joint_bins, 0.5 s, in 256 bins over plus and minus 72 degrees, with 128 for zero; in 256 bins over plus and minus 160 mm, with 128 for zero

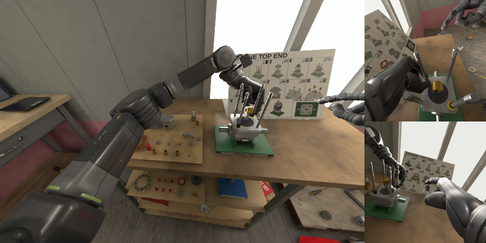R joints -18 116 39 122 -103 25 -111, 528 -193 180, 29 49 -82, 92 9 38, 0, tips 33 78 94, 29 110 121, 5 40 64, -10 38 59, -22 37 55. L joints 104 15 -74 56 112 -73 -4, 607 -29 125, -34 -26 -91, -60 80 0, 0, tips 15 -37 124, 16 -58 125, 7 -45 63, -10 -43 56, -22 -42 51. Torso joints 168. Base. Head 25 30. Camera 170 37 408, 68 37 -64, 41 -91 -8

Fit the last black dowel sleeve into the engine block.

128 128 128 128 128 128 128 0 128 128 128 128 128 128 128 128 128 128 128 128 128 128 128 128 128 126 128 130 129 127 0 127 135 130 127 121 130 128 128 128 128 128 128 128 128 128 128 128 128 128 128 128
